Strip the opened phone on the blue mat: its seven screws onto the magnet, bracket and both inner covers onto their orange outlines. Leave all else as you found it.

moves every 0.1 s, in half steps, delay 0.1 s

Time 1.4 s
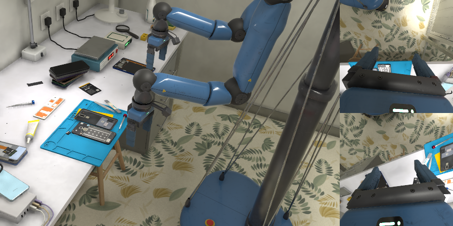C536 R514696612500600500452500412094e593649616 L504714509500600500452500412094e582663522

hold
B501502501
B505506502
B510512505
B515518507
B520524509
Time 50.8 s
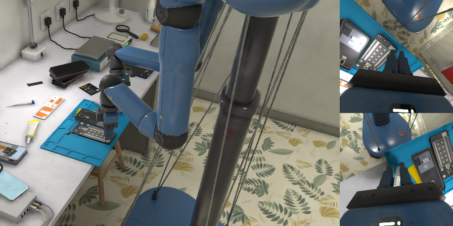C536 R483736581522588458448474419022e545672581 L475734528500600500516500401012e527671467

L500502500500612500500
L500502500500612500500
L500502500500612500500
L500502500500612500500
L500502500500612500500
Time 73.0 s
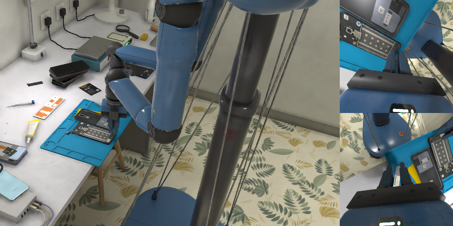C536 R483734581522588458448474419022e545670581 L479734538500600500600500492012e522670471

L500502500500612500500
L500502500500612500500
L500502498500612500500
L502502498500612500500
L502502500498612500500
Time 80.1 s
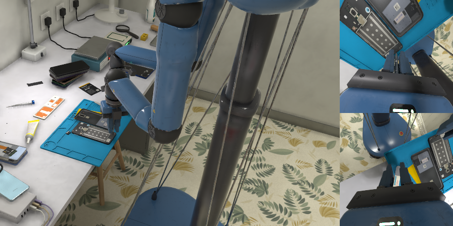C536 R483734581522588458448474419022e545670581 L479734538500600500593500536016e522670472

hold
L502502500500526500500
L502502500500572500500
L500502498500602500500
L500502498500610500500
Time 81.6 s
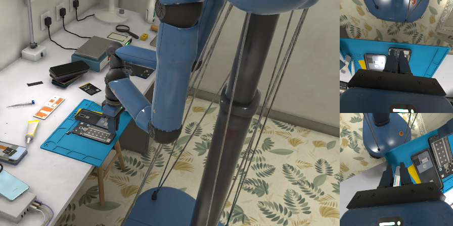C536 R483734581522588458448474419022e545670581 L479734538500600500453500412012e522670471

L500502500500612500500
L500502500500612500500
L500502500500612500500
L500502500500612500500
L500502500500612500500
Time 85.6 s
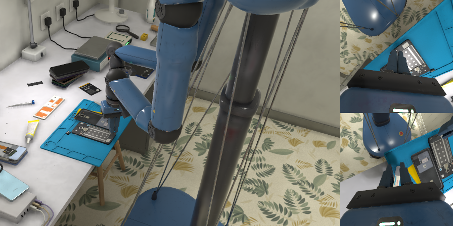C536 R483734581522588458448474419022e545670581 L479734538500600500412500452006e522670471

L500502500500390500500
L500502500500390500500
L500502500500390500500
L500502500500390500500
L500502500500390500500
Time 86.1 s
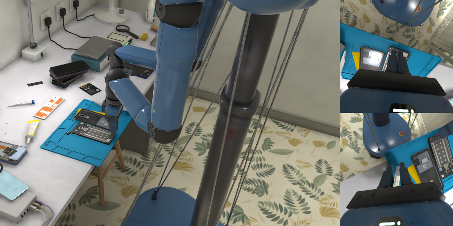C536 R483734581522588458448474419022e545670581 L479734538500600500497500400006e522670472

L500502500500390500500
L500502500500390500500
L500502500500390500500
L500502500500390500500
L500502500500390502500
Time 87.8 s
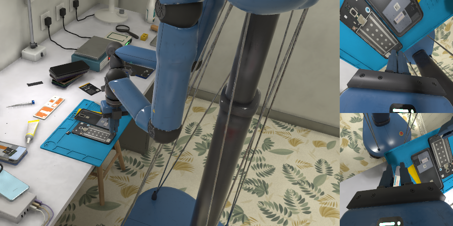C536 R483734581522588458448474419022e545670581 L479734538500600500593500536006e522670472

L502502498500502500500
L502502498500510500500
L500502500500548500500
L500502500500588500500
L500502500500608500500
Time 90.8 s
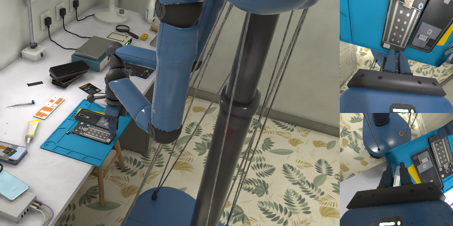C536 R483734581522588458448474419022e545670581 L479734538500600500527500596012e522670471

L500502498500566500500
L500502500500524500500
hold
L502502500500502500487
hold
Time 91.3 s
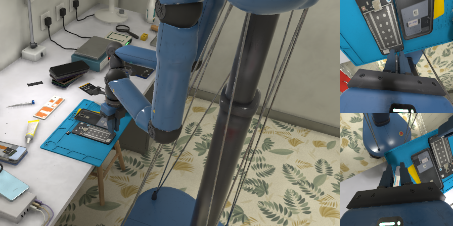C536 R483734581522588458448474419022e545670581 L479734538500600500570500572012e522670471

hold
hold
L500502500
hold
L500502500500494500500
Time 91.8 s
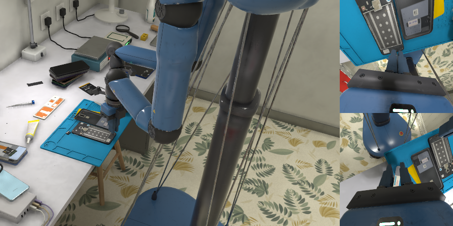C536 R483734581522588458448474419022e545670581 L479734538500600500570500571006e522670471

L500502500500454500500
L500502500500412500500
L500502500500394500500
L500502500500392500500
L500502500500390500500
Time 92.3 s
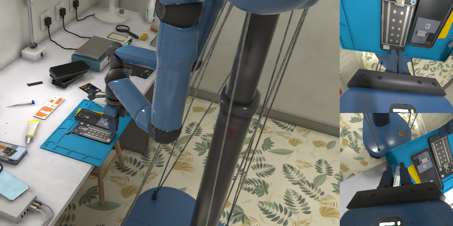C536 R483734581522588458448474419022e545670581 L479734538500600500522499597006e522670471

L500502500498390500500
L500502500498390500500
L500502500500390500500
L500502498500390500500
L500502498500390500500
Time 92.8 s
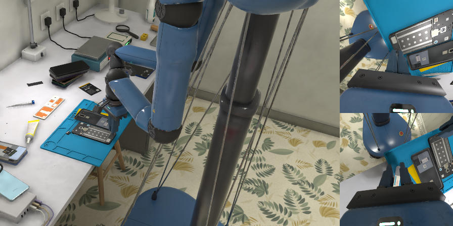C536 R483734581522588458448474419022e545670581 L479734539500600500427500568006e522670471

L500502498500390500500
L500502500500390500500
L500502500500390500500
L500502500500390500500
L500502500500390500500
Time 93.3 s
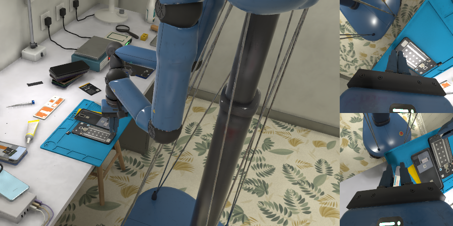C536 R483734581522588458448474419022e545670581 L479734538500600500404500471006e522670471

L500502500500390500500
L500502498500390500500
L500502498500390500500
L500502500500390500500
L500502500500390500500
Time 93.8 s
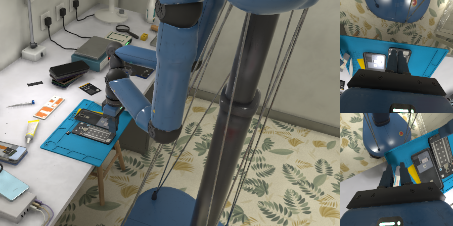C536 R483734581522588458448474419022e545670581 L479734538500600500477500403006e522670471

L500502500500390500500
L500502500500390500500
L500502500500390500500
L500502500500390500500
L500502500500390500500
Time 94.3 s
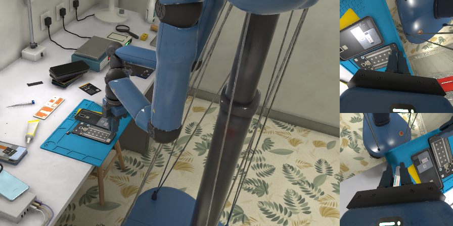C536 R483734581522588458448474419022e545670581 L479734538500600499572500431006e522670472

L500502500500390500500
L500502500500390502500
L500502500500398502500
L500502500500436500500
hold
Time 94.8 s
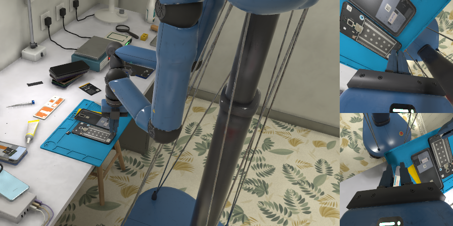C536 R483734581522588458448474419022e545670581 L479734538500600500597500526006e522670472

hold
hold
L500502500500500500510
L500502500500500500507
hold
hold
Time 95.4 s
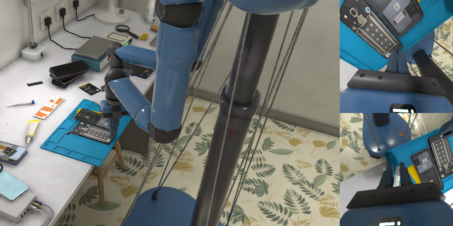C536 R483734581522588458448474419022e545670581 L479734538500600500593500536006e522670472

hold
hold
L502502498500528500500
L502502498500572500500
L500502500500600500500
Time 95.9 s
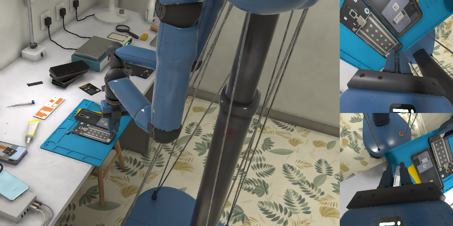C536 R483734581522588458448474419022e545670581 L479734538500600500596500529013e522670472

L500502500500610500500
L500502500500612500500
L500502500500612500500
L500502500500614500500
L500502500500614500500
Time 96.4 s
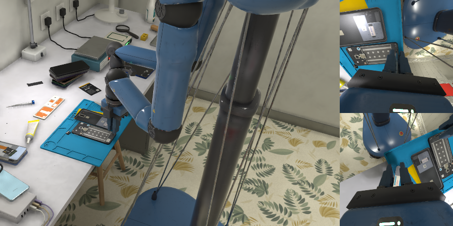C536 R483734581522588458448474419022e545670581 L479734538500600500577500436013e522670471

L500502500500612500500
L502502498500612500500
L502502498500612500500
L500502500500612500500
L500502500498612500500
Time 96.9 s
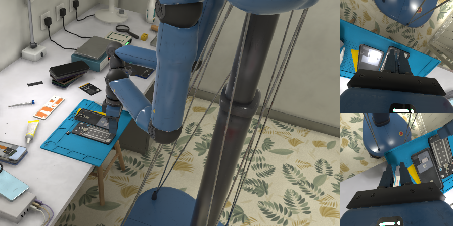C536 R483734581522588458448474419022e545670581 L479734538499600500472500404013e522670471

L500502500498612500500
L500502500500612500500
L500502500500614498500
L500502498500614500500
L500502500500612500500
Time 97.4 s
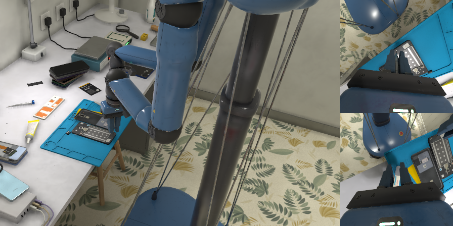C536 R483734581522588458448474419022e545670581 L479734538500600500406500466013e522670471

L500502500500612500500
L500502500500612500500
L502502498500612500500
L502502500500612500500
L500502500500612500500
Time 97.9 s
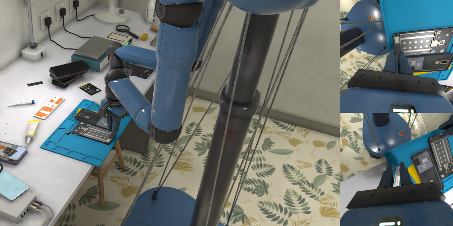C536 R483734581522588458448474419022e545670581 L479734538500600501423500564013e522670471

L500502500500612500500
L500502500500614500500
L500502500500614500500
L500502498500612500500
L502502498500612500500
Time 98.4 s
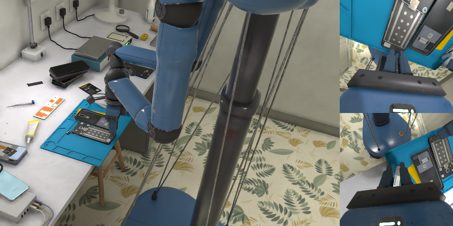C536 R483734581522588458448474419022e545670581 L479734538501600500517500599013e522670472

L502502500500588500500
L500502500500544500500
L500502500
hold
L500502500500500500487
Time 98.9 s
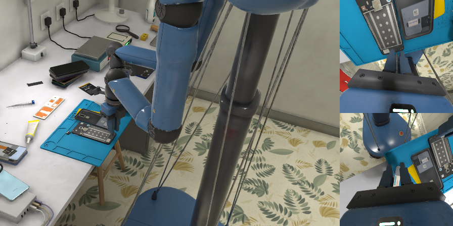C536 R483734581522588458448474419022e545670581 L479734538500600500570500572013e522670472

hold
hold
L502502500500502500500
hold
hold
L500502500500476500500
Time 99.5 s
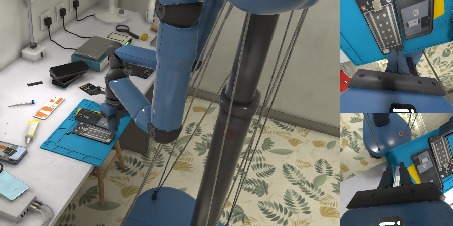C536 R483734581522588458448474419022e545670581 L479734538500600500570500572006e522670472

L500502500500432500500
L500502500500402500500
L500502500500392500500
L500502500500390500500
L500502500500392500500
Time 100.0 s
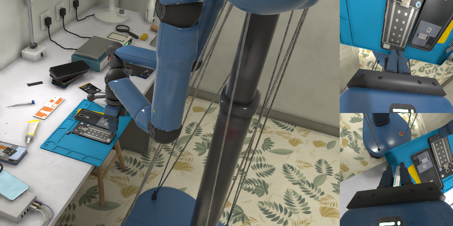C536 R483734581522588458448474419022e545670581 L479734538500600500512500599006e522670471

L500502500500392500500
L500502498500390500500
L500502498500388500500
L500502500498390500500
L500502500498390500500
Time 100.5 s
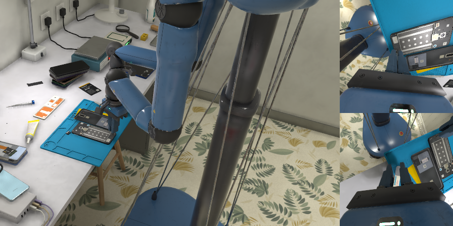C536 R483734581522588458448474419022e545670581 L479734538500600501420499560006e522670471

L500502500500390500500
L502502498500390500500
L502502498500390500500
L500502500500390500500
L500502500500390500500
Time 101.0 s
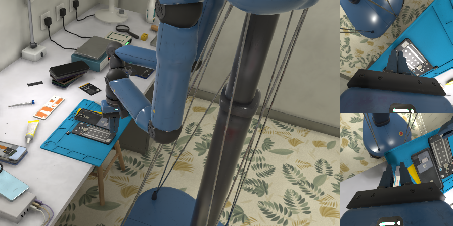C536 R483734581522588458448474419022e545670581 L479734538499600500412499452006e522670471

L500502500500390500500
L500502498500392500500
L500502498502390500500
L500502500500390500500
L500502500500390500500
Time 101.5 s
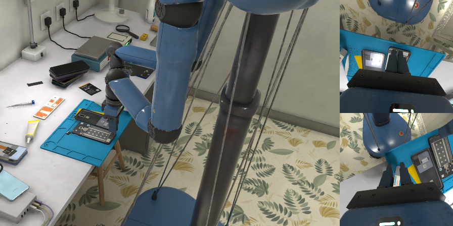C536 R483734581522588458448474419022e545670581 L479734538500600500498500400006e522670471

L500502500500390500500
L500502498500390500500
L500502500500390500500
L502502500500390500500
L502502500500390500500
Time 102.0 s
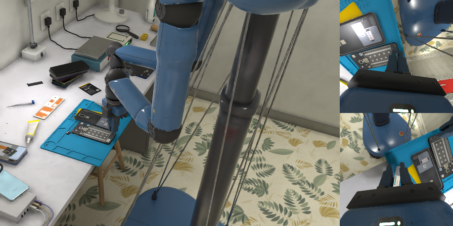C536 R483734581522588458448474419022e545670581 L479734538500600500579500439006e522670472

L500500498500390500500
L500500500500390500500
L500502500500416500500
L500500500500460500500
hold
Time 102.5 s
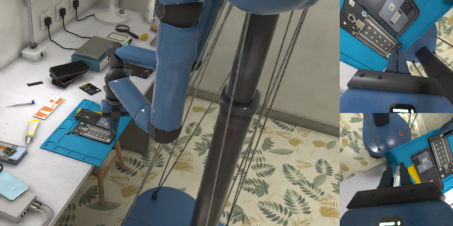C536 R483734581522588458448474419022e545670581 L479734538500600500595500531006e522670472

hold
hold
hold
hold
L500498500
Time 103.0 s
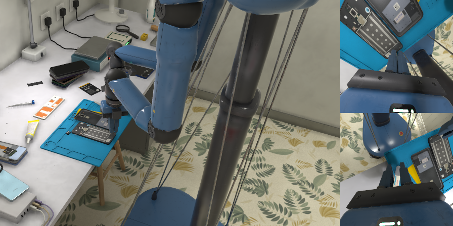C536 R483734581522588458448474419022e545670581 L479734538500600500594500535006e522670472

hold
hold
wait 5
L502500500
hold
L500500500
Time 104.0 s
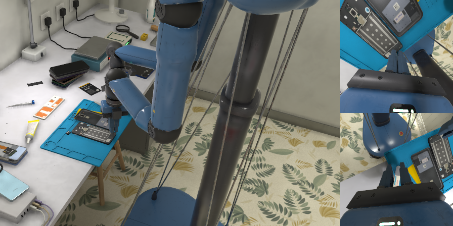C536 R483734581522588458448474419022e545670581 L479734538500600500594500535006e522670471

hold
hold
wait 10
R500498500 L500498500
R500492500e500492500 L500492500e500492500
R500488500e500488500 L500488500e500488500
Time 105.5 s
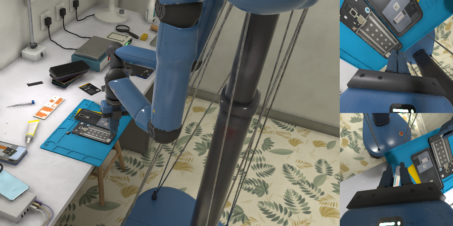C536 R483734581522588458448474419022e545670581 L479734538500600500594500535006e522670472

hold
hold
hold
hold
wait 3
R500502500 L500502500
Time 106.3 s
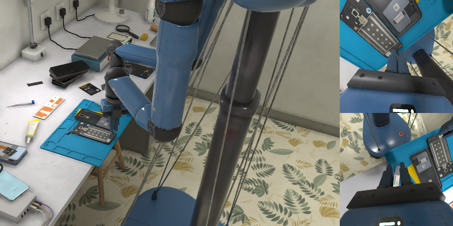C536 R483733581522588458448474419022e545669581 L479732538500600500594500535006e522669472

R500506500e500506500 L500506500e500506500
R500508500e502510500 L500508500e500510500
hold
hold
L502500500
